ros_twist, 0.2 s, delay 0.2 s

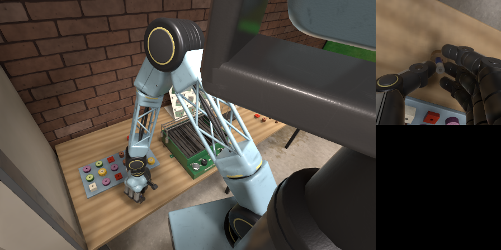R 408 319 52, -2 2 -100, -65 76 3, 9, tips 0 -15 175, 30 13 177, 0 18 178, -30 13 177. Base. Camera -72 294 947, 69 -26 -68, -27 -96 9

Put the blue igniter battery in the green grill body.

twist: {linear: {x: 0.004, y: -0.012, z: 0.161}, angular: {x: 0.00, y: 0.00, z: 0.00}}
gripper: {position: 0.000}
thumb: {thumb_x: 0.000, thumb_y: 0.000, thumb_z: 0.000}
index: {index_x: 0.000, index_y: 0.000, index_z: 0.000}
middle: {middle_x: 0.000, middle_y: 0.000, middle_z: 0.000}
ring: {ring_x: 0.000, ring_y: 0.000, ring_z: 0.000}
cmd_vel: {linear: {x: 0.000, y: 0.000}, angular: {z: 0.00}}
